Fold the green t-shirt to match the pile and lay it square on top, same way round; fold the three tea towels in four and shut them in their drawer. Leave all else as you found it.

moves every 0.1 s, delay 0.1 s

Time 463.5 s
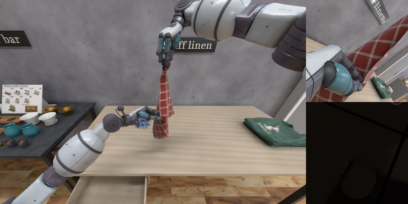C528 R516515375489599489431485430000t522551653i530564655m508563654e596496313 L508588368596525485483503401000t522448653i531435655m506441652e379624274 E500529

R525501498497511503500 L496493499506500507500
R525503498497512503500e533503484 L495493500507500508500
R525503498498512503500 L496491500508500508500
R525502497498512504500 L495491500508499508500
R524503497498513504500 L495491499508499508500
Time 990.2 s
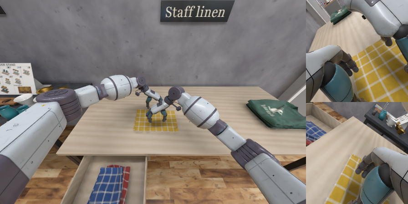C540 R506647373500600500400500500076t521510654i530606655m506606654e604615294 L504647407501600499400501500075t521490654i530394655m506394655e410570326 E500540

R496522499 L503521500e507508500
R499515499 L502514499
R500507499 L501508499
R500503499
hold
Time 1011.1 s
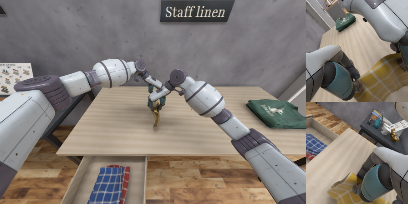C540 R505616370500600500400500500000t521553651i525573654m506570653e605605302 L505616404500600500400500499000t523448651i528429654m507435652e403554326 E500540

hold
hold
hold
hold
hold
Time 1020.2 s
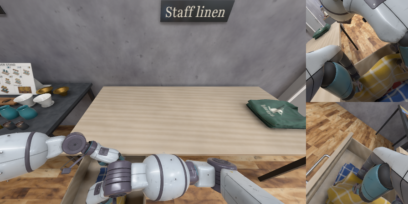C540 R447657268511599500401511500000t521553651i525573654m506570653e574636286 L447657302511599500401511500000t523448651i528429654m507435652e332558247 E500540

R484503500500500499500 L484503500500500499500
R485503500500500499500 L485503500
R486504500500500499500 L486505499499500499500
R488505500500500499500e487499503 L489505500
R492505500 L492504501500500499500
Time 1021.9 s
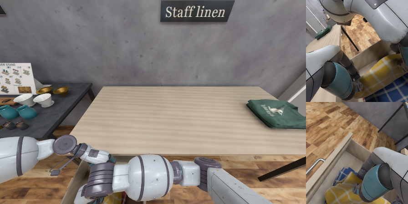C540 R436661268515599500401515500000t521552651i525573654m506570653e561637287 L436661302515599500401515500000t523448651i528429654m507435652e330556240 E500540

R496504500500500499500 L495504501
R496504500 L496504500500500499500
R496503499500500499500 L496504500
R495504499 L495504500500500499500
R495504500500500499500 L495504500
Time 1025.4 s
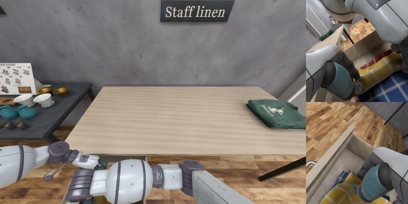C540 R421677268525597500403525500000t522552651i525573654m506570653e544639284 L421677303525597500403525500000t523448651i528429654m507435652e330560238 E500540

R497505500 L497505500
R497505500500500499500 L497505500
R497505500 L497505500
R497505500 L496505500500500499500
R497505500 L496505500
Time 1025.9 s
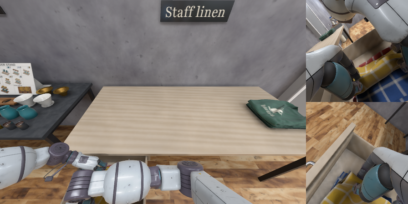C540 R419680268526597500403526500000t522552651i525573654m506570653e542639284 L419680303526596500404526500000t523448651i528429654m507435652e330561238 E500540

R497505500500500499500 L497505500
R497505500 L498505500e500498503
R497505500 L497505500500500499500
R497505500 L497505500
R497505500500500499500 L497506499
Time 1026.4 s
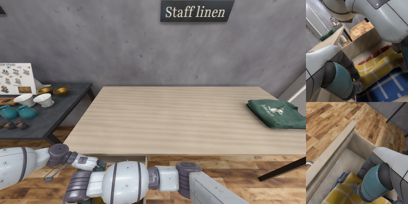C540 R418683268527596500404527500000t522552651i525573654m506570653e540640283 L418683302528596500404528500000t523448651i528429654m507435652e331562239 E500540

R497505500 L497505500
R497505500 L497505500501500499500
R498505500 L498505500
R498505500500500499500 L498505500500499499500
R497505500 L497505500
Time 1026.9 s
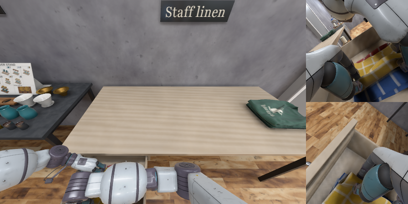C540 R416685268529596500404529500000t522552651i525573654m506570653e538640282 L416685302529596500404529500000t523448651i528429654m507435652e331563240 E500540

R497505500e496498502 L497505500
R498505500 L498504500500500499500
R499503500500500500500 L499503500
hold
hold
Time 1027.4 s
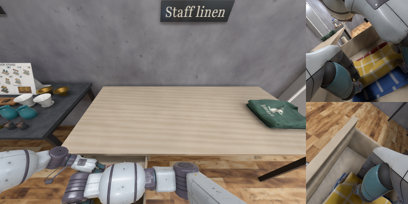C540 R415687268529596500404529500000t522552651i525573654m506570653e537640282 L415687302530595500405530499000t523448651i528429654m507435652e331564240 E500540

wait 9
R499500500 L498500500
R498499500t503524490i504478491m500493497 L497500500t502476489i501520492m500504498
R497499500t501505498i504490496m500500499 L497499500t499494498i501507498m499496501
R497500500t500493502i504498500m500502501 L497499500t498506501i501500500m499494502
R497500500t499487502i502504500m500507501 L497500500t497512502i499495500m499490503
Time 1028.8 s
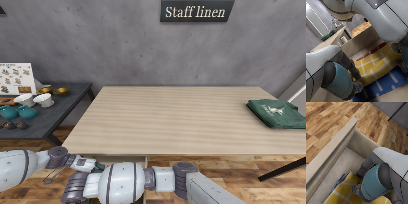C540 R414687268529596500404529500000t523550652i529572654m506571653e536639282 L414687302530595500405530499000t523449652i530429654m506432653e331564240 E500540

R497499500t498489502i501503500m500504501 L497500500t498510502i500498500m500495502
R497499500t499491501i500505501m500505501 L498499500t499508502i500495501m500495501
R497499500t500498500i500501500m500501500 L498499500t500502500i500498500m500498500
R497499500t500497500i500504500m500504500 L497500500t500504500i500495500m500495500
R497500500t500494500i500507500m500506500 L497500500t500506500i500493500m500493500
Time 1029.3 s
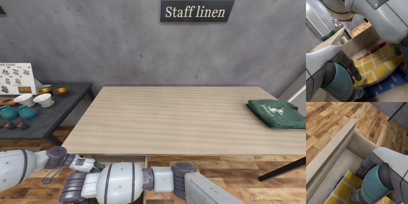C540 R413687268529596500404529500017t521539653i530576654m506577654e534639282 L413687302530595500405530499017t521461653i530424654m506423655e331564239 E500540

Rt500493500i500508500m500507500 Lt500508500i500492500m500492500
R500500500
hold
hold
hold
hold
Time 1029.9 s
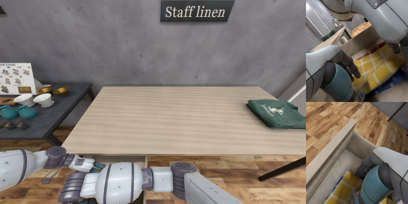C540 R412687268529596500404529500032t521532653i530584654m506584654e534639282 L412687302530595500405530499032t521468653i530416654m506416655e331564239 E500540

R499500500 L498500500
R496500500 L496500500500501501500
R495500500500500501500 L495499500500501502500
R494500500500500502500 L495499500500500502500
R495500500500500502500 L495500500500500502500
R495499500500500502500 L495499500500500502500
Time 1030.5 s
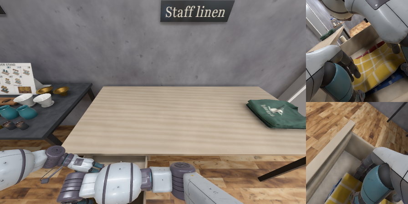C540 R410687268527596500404527500032t521532653i530584654m506584654e533639282 L410687302527596500404527500032t521468653i530416654m506416655e331563238 E500540

R495499500500500502500 L495499501500500502500
R494499500500500502500 L495499501500500502500
R494499500500500502500 L495498500500500502500
R495497500500500502500 L495497500500500502500
R496496500500500502500 L496496500500500503500
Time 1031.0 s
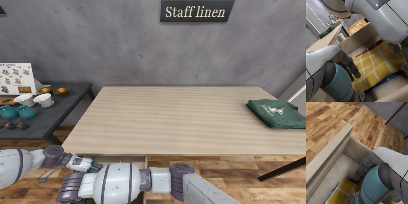C540 R407686268524597500403524500032t521532653i530584654m506584654e532640281 L407686303524597500403524500032t521468653i530416654m506416655e330561237 E500540

R497496500500500502500 L496496500
R497495500500500502500 L496496500500500502500
R498495500500500502500 L498495500500500502500
R498495500500500502500 L499494500500500502500
R499495500500500502500 L500494500
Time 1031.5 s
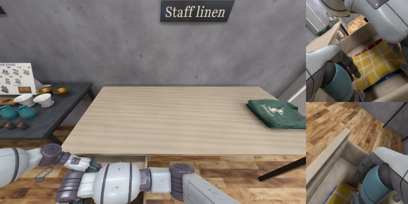C540 R406684268521598500402521500032t521532653i530584654m506584654e532640281 L405683303520598500402520500032t521468653i530416654m506416655e330559235 E500540

R500494500500500502500 L500494500500500501500
R500494500 L499495500500500502500
R500494500500500501500 L500494500
R500494500 L500494500
R501495500500500501500 L501494500500500501500
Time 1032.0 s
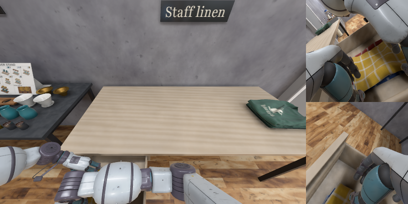C540 R405680268518598500402518500032t521532653i530584654m506584654e533640282 L405680303517598500402517500032t521468653i530416654m506416655e329557234 E500540

R501495500 L501495500
R501495500500500501500 L501495500500501501500
R501494500 L501494500
R501494500 L501494501
L501496500
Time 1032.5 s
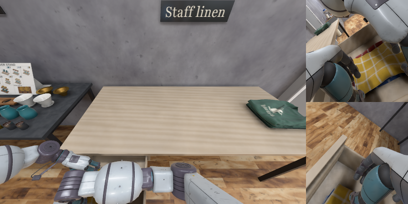C540 R406677268516599500401516500032t521532653i530584654m506584654e534639282 L406677303516599500401516501032t521468653i530416654m506416655e329556233 E500540

L500499500
hold
hold
R502494500500500501500 L501494499500499501500
R503487500500500502500 L502487499500499502500
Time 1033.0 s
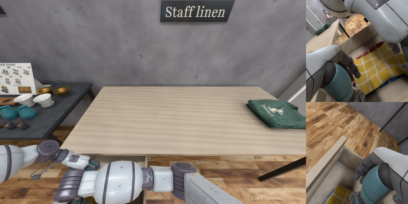C540 R406677268516599500401516500032t521532653i530584654m506584654e534639282 L406677303516599500401516500032t521468653i530416654m506416655e329555232 E500540

R505481500500500503500 L503480498500499502500
R507477500500500503500e508495509 L504477497499498502500
R510474500500500503500e511488518 L503475496499498502500
R511474501500500503500e512484524 L503474497500498502500
R512476501500501503500e513487519 L503476496500497502500
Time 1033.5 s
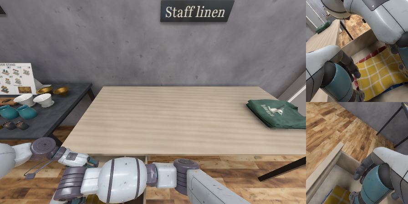C540 R409665268511599500401511500032t521532653i530584654m506584654e539635289 L407665301512599500401512497032t521468653i530416654m506416655e327549226 E500540

R513477501499501503500 L503478495499497501500
R515477502499501502500 L502479495500496499500
R517479503500502502500 L502480495500495498500
R518479503500502502500 L502481494500495498500
R520480504500502501500 L502481494500495498500
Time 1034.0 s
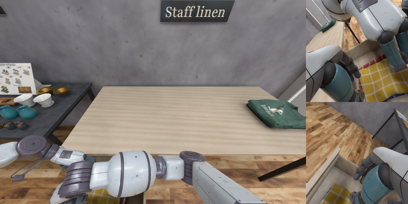C540 R417653268505600500400505502032t521532653i530584654m506584654e548633293 L408653299512599501401512490032t521468653i530416654m506416655e327543217 E500540

R522481505500502501500 L501483494500494498500
R523482506500502502500 L501484493500494498500e500492480
R525483507500502502500 L501485492500495498500e501494480
R526485507500502501500 L500486492501495498500
R525487507500502501500 L500489492501495498500
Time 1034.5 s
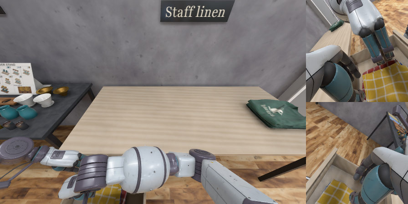C540 R430642271501600500400501506032t521532653i530584654m506584654e560631294 L409644295515599503403515480032t521468653i530416654m506416655e327538206 E500540

R522489506500502501500 L500491493500496499500
R517492505 L500494495500497499500
R512495504 L500496497500498499500
R506498502
L499500499
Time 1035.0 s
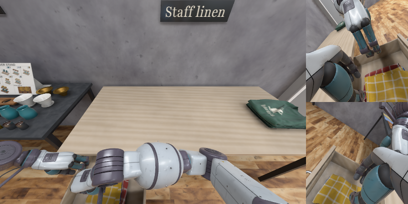C540 R439638274500600500400500508032t521532653i530584654m506584654e568630295 L409640292516599504405517474032t521468653i530416654m506416655e327536201 E500540

hold
hold
hold
B494500500
B483500500
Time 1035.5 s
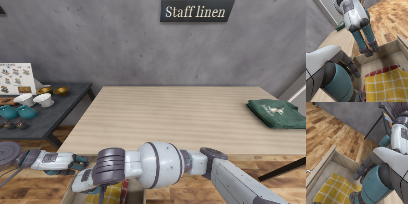C540 R439638274500600500400500508032t521532653i530584654m506584654e568630294 L409640291516599504405517474032t521468653i530416654m506416655e327535200 E500540

B470500500
B459500500
B449500500
B442500500
B437500500
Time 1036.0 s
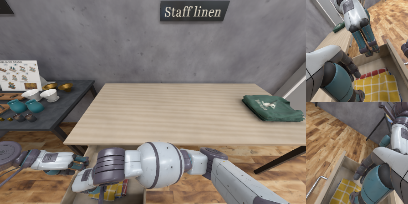C540 R439638274500600500400500508032t521532653i530584654m506584654e568630295 L409640292516599504405517474032t521468653i530416654m506416655e327536201 E500540

B435500500
B435500500
B438500500
B442500500
B449500500
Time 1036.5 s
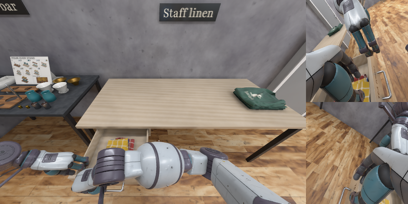C540 R439638274500600500400500508032t521532653i530584654m506584654e568630295 L409640292516599504405517474032t521468653i530416654m506416655e328536202 E500540

B459500500
B470500500
B481500500
hold
hold
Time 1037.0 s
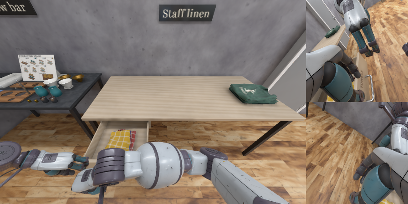C539 R439638274500600500400500508032t521532653i530584654m506584654e568630296 L409640292516599505405517474032t521468653i530416654m506416655e328536202 E500540

B500500500
hold
Le500495504
hold
Le500493505
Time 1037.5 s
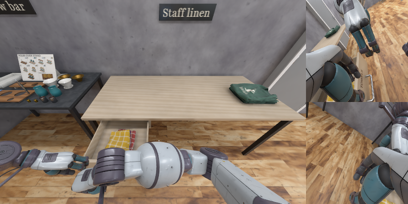C540 R439638274500600500400500508032t521532653i530584654m506584654e568630295 L409640292516599504405517474032t521468653i530416654m506416655e327534202 E500540

hold
Le500492505
hold
Le500492505
hold
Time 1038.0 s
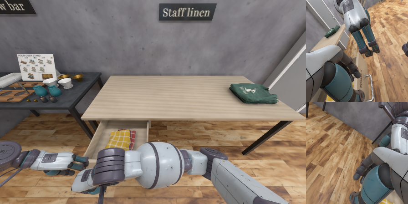C540 R439638274500600500400500508032t521532653i530584654m506584654e568630295 L409640292516599504405517474032t521468653i530416654m506416655e328530204 E500540

Le500492505
hold
Le500492505
Le500491505
Le500491505
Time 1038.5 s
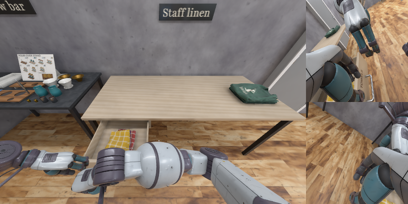C540 R439638274500600500400500508032t521532653i530584654m506584654e568630295 L409640292516599504405517474032t521468653i530416654m506416655e328527207 E500540

Le501493507
hold
Le500493504
Le501490507
hold
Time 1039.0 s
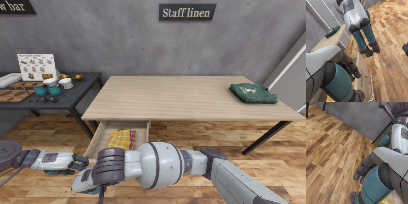C540 R439638274500600500400500508032t521532653i530584654m506584654e568630295 L409640292516599504405517474032t521468653i530416654m506416655e328523210 E500540

Le501492507
R500499501 Lt500501500i500499500m500499500
R504499506500501500500 L501502499499497500500
R508499513500502501500 L504504500498495499500
R514497521500503502500 L506505499496492499500
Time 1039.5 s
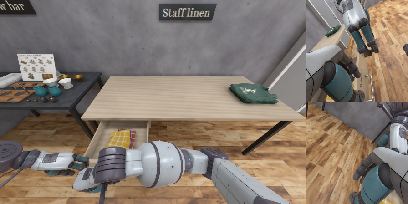C540 R441637277499600500400499510032t521532653i530584654m506584654e570629295 L410641291517599503406517470034t521469653i530415654m506415655e329521213 E500540

R518496526500504502500 L508507499494490499500
R521495530501505502500 L509509499493488499500
R523496531501506502500 L510510499493487499500
R525496530500506502500 L509510498494487499500
R525496529500505502500 L509511498494487499500
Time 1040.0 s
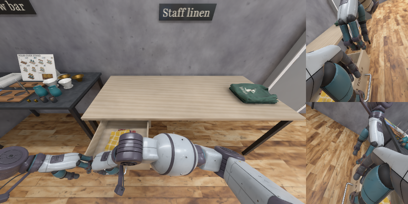C540 R452635292495600501402495519032t521532653i530584654m506584654e586626293 L414646290519598495415514449034t521469653i530415654m506415655e328523216 E500540

R526497529501505502500 L509511498493487499500
R526497528501505502500 L509511498493487499500e500500513
R525498525500505501500 L508510498494488499500e501498515
R523498522500505501500 L507510498495489499500e501498515
R521499520501505501500 L505510499495490499500
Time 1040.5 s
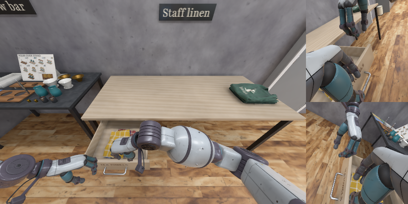C540 R465633306492600502404492528032t521532653i530584654m506584654e602621290 L419652289523597488430508429034t521469653i530415654m506415655e328523223 E500540

R519499517501504502500 L505509499495491499500
R518500516500504501500 L505508498496491499500
R521500517500505502500 L506509497499491499500
R525500519501506502500 L507511496505491499500e501503511
R529501520502507503500 L508512494510492498500e498510502
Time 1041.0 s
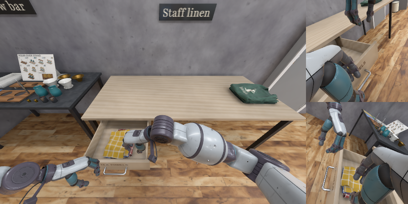C540 R477633316489599504408489536032t521532653i530584654m506584654e614618284 L422657288528596489443507418034t521469653i530415654m506415655e329522231 E500540

R532500520502508503500e532489480 L509512492513493498500e496520494
R534500519502508503500e533488478 L509513492515493498500
R535500518503508503500e533487476 L509514492515492499500
R536502516502508503500 L509515493514492499500
R537500515502508503500 L509515493514492498500
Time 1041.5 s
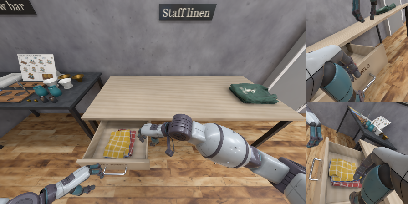C540 R495633327484598509415482549032t521532653i530584654m506584654e631612272 L427664286530594518456531416034t521469653i530415654m506415655e327537225 E500540

R537500514502508503500 L508516493514493498500
R537501512502508503500 L507517494515493498500
R536501511502509503500 L505517495514492499500
R534501510502509503500 L504517496514492498500
R533500509502509502500 L502518498514492498500
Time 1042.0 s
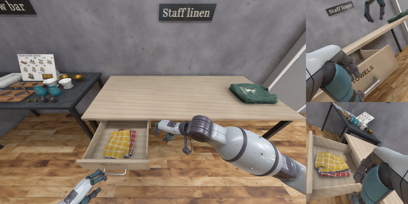C540 R514633334480597515425475561032t521532653i530584654m506584654e646604257 L430672284529584546469554422034t521469653i530415654m506415655e328561211 E500540

R533501508503509502500 L503520500514492498500
R533501507503509502500 L504520504515492499500
R533501505503509502500 L505521507515492499500
R532500504503509502500 L507522510514492498500
R531501504503509502500 L508522513514492498500
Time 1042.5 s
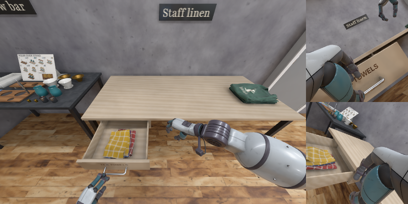C540 R532633337479595523437469571032t521532653i530584654m506584654e656595242 L432682288524567571482574436034t521469653i530415654m506415655e338589196 E500540

R528501503503509502500 L508522515513493499500
R524501503503508502500 L509522516511494499500
R520501502502507502500 L508520519507496499500
R515500502502506501500 L506517523503498500500
R511500502501504500500 L504514522
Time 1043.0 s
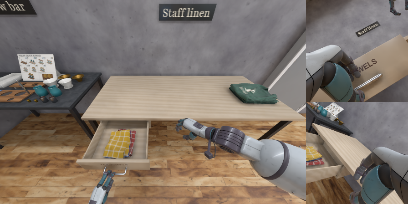C540 R545633339479593530449463578032t521532653i530584654m506584654e661589232 L436692298518553583489585448034t521469653i530415654m506415655e352611192 E500540

R507501502501502500500 L503511517e507512509
R504500501501502500500 L502506511
hold
L500501501
hold
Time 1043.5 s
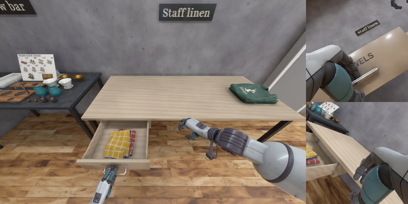C540 R547633339480593532451462579032t521532653i530584654m506584654e662589230 L437695303517553583489585448034t521469653i530415654m506415654e354615194 E500540

hold
Lt500496500i500503500m500503500
Lt500494500i500504500m500505500
Li500505500
Lt500495500i500505500m500505500
Lt500496500i500505500m500504500
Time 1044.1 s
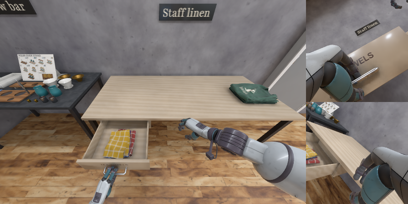C540 R547633339480593532451462579032t521532653i530584654m506584654e662589230 L437695303517554583489584448022t521463653i530420655m506421654e354615194 E500540

Lt501497499i500502500m500501500
Lt501486496i500508497m500504498
Lt500498500i500502500m500501500
Lt501493498i500505499m500503499
Lt499506502i500496502m500499501
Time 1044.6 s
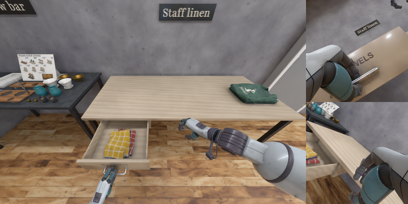C540 R547633339480593532451462579032t521532653i530584654m506584654e662589230 L437695303517554583489584448009t522455652i530427654m506425654e354615194 E500540

Lt500502502i500500501m500503501
Lt499501502i500502501m500503501
Lt500496500i500505500m500505500
Lt500494500i500506500m500505500
Lt500495500i500506500m500505500
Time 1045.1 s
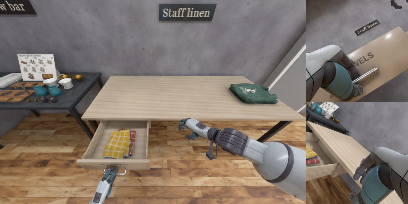C540 R547633339480593532451462579032t521532653i530584654m506584654e662589230 L437695303517554583489584448003t521453653i530429655m506430655e354615194 E500540

Lt500496500i500501500m500505500
Lt501493497i500507497m500502498
Lt502480492i499515494m501505497
Lt504470486i499523490m501508495
Lt504469485i499523489
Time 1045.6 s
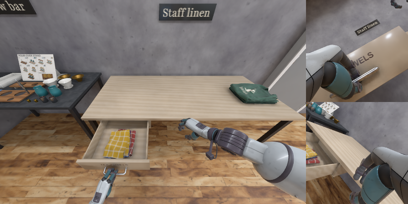C540 R547633339480593532451463579032t521532653i530584654m506584654e662589230 L437696303517554583489584447000t522448652i531432655m506438652e354615194 E500540

Lt503471486
hold
Li500522490
L500497499t504471486
L500497502
L499497505
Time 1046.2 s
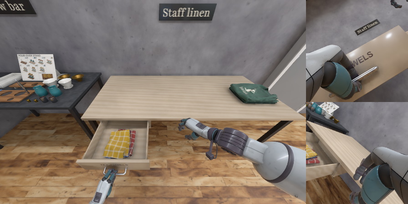C540 R547633339480593532451463579032t521532653i530584654m506584654e662589230 L437696303517554582489584447000t521447651i527433654m507439651e354616194 E500540

L499496509
L500496514
R501501500 L500496518i502520491
L500496521
L500496523
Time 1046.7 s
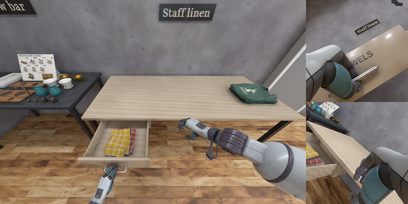C540 R547633339480593532451463579032t521532653i530584654m506584654e662589230 L437696309517554583489584448000t522447651i530435653m507439651e356618196 E500540

R500500500 L500496524
L500496525
L501496526
L501496527
L500496527
